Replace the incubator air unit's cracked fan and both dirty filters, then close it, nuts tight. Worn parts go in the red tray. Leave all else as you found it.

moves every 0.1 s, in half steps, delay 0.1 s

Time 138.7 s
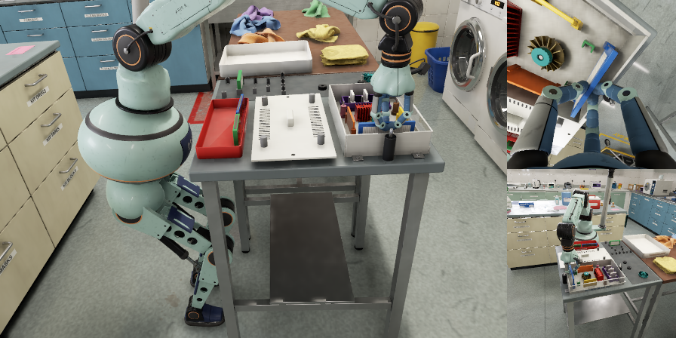C533 R572613464501600505495505400003t500487646i507505644m496505646e496529498

R500514500
hold
hold
hold
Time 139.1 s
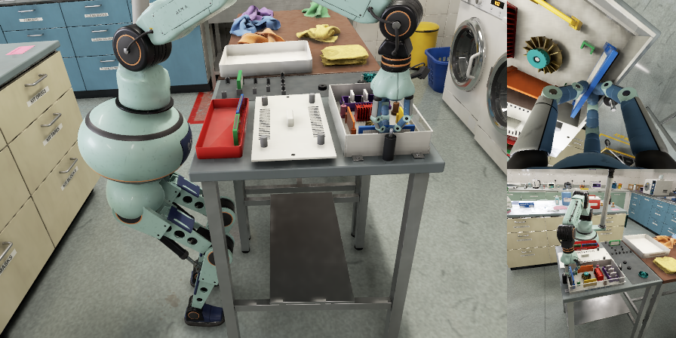C533 R572615464501600505495505400003t500487646i507505644m496505646e496530497

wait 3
Rt500511494i490494494m508492494
Rt500499500i499500500m501500500
Rt500498500i502501500m498501500
Rt500496500i503502500m496502500
Rt500495500i505502500m491504500
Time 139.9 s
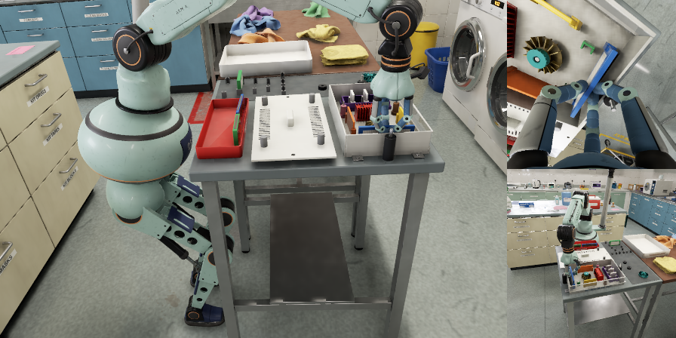C533 R572615464501600505495505400007t500484647i508506645m494507646e496530497

Rt500494500i506502501m490504500
Rt500498500i506502502m491502501
Rt500501500m493502501
Ri503502501m495502501
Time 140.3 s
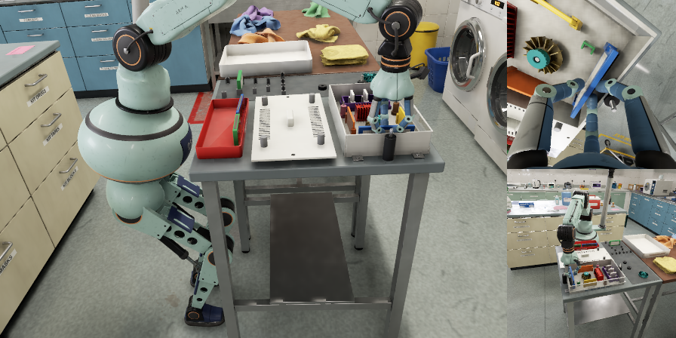C533 R572616465501600505496505400020t500480647i514508646m485509646e496530497

Rt500501500i503502501m496502501
hold
Ri503502501
R499502497i503503501
R499502497502500501500m499502501
hold
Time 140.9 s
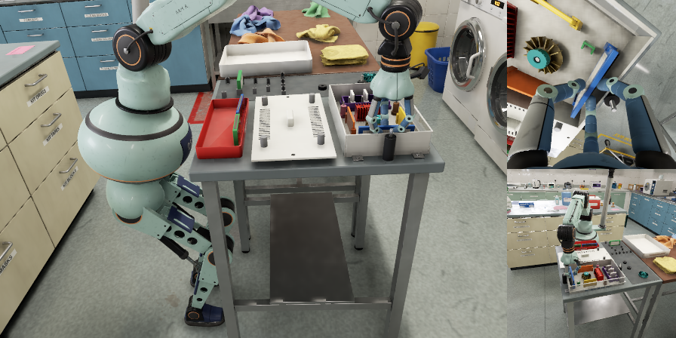C533 R572615465501600505496505400022t500481647i516508646m482509646e496530497

hold
R501490498i502504502m500503501
R501478498
R500472500m501501500
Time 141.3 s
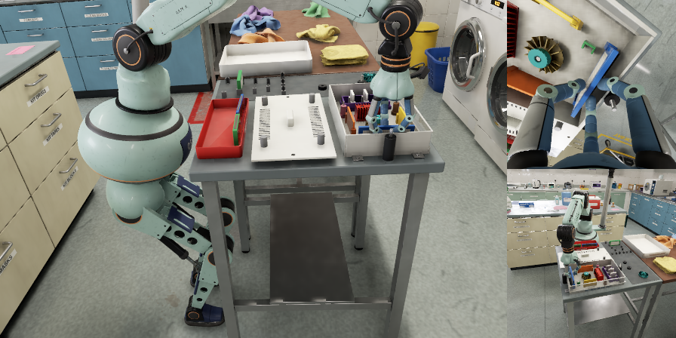C533 R572613464501600505495505400025t500481647i518511648m482511647e496529497

R500474506497500501500i499499499m501499499
R501486515494500500500i498498499m502498499
R501500523492500499500
R501512517494498500500m501499500
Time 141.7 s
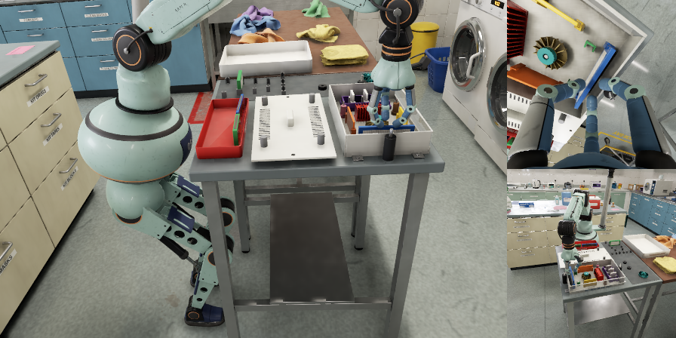C533 R572610466501600502495502400023t500481647i517511647m483510647e495526500

R501518504
R500520500
R500520500
R499514502i501500500
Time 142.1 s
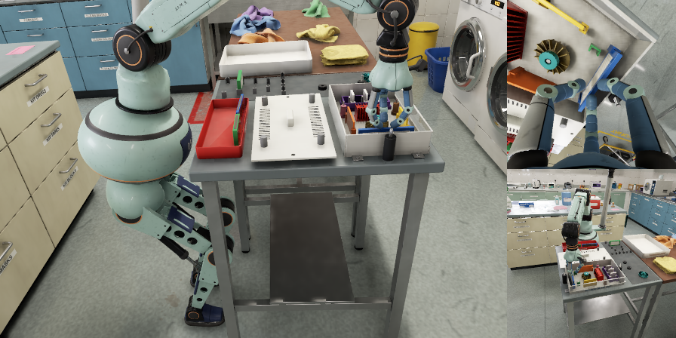C533 R572613468501600500496500400021t500481647i516510647m484509646e495526501

hold
R500510500
Rm499500501
hold
Ri501500501m499501501
hold
Rm498501501
hold
Rm498501502
R499506502
R500496500m498502502
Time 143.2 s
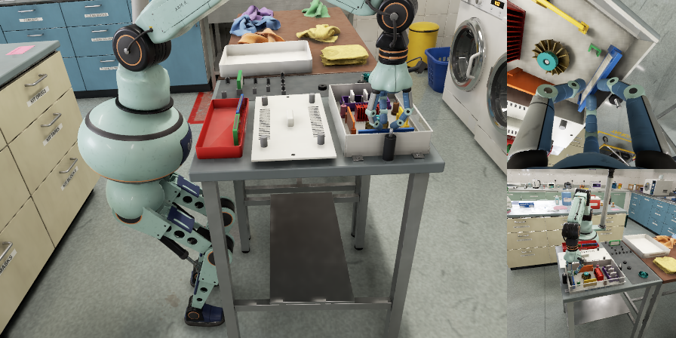C533 R572613468501600500496500400021t500481647i516509646m484509646e495526501

R501482503502504501500
R501466509500520500500
R501460517500540500500t500494500i504503500m496502499
R501472530500570500500t500491500i507505500m493504499
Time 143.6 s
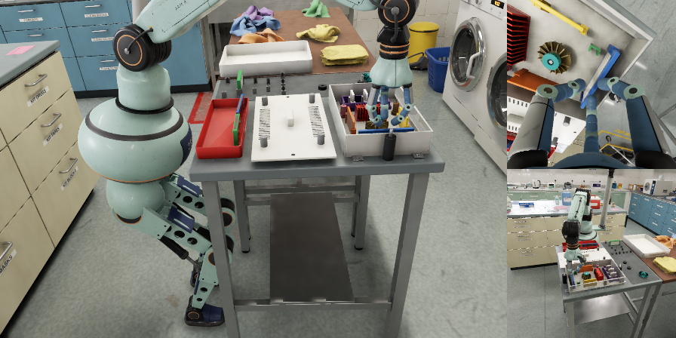C533 R572608469501600500485500401024t500481647i517509647m482511648e494524502

R501490540500594500500m494503499
R502500545502606501500
R504506546502608501500
R504508546499610502500
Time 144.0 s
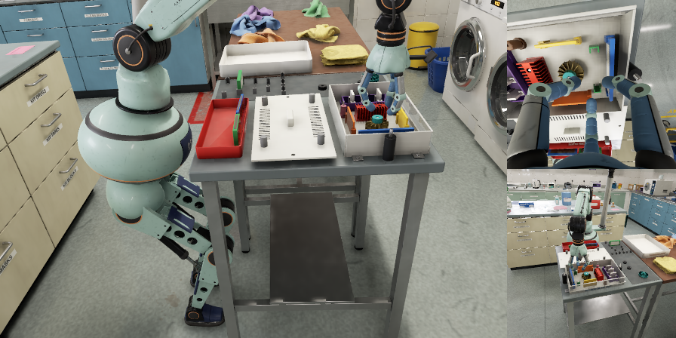C533 R573606478501600501424501435039t500472647i524514647m476514647e493520507

R502510545499608502500
R503508537500584500500
R501506523500556500500
R501504511500530500500
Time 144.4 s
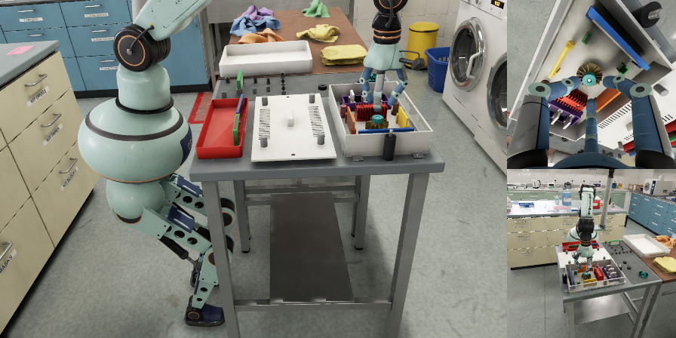C533 R573608487501600500400501504040t500472647i524514647m476514647e493519511

hold
hold
hold
hold
hold
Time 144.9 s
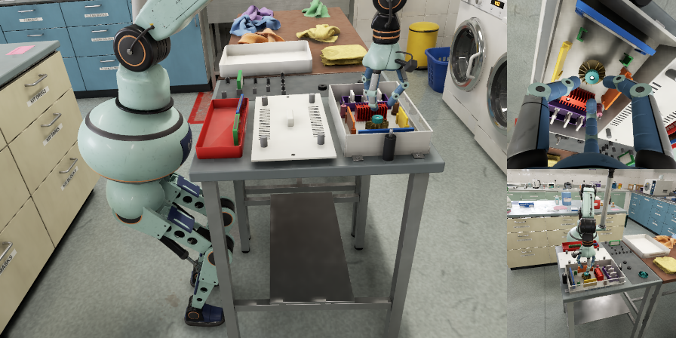C533 R573608488501600500400501508040t500472647i524514647m476514647e493519511

hold
R500512500
R500526500
R500536500
R498536499t500505500i495497500m505498500
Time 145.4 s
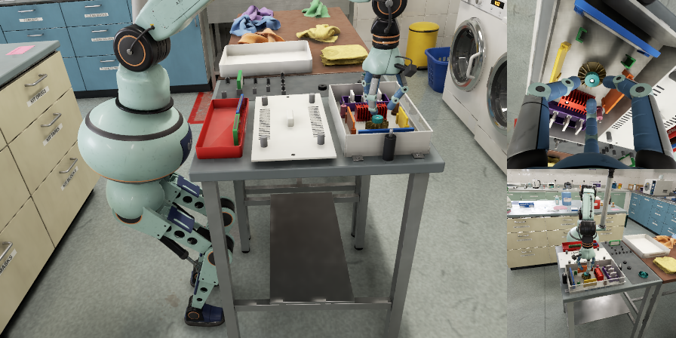C533 R573614488500600500400500508040t500472647i524514647m476514647e494521510

R500532500
R500526500t500505500i495497500m504497500
R500514500t500505500i495497500m504497500
Rt500505500i495497500m504497500
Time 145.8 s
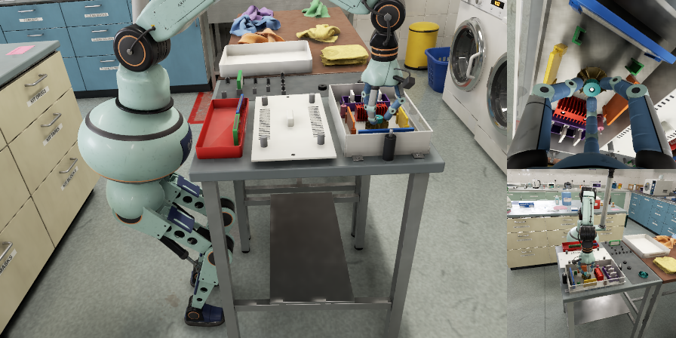C533 R573619487501600500400501508028t500478647i519511647m481511647e496523510

Rt500505500i495497500m505497500
Rt500501500i499499499m505497500
Rt500502500i497498499m501500500
Rt500507497i490494495m507496496
R500502500t500512495i485491493m512493493
Ri485491492m513493493
Rt500511495
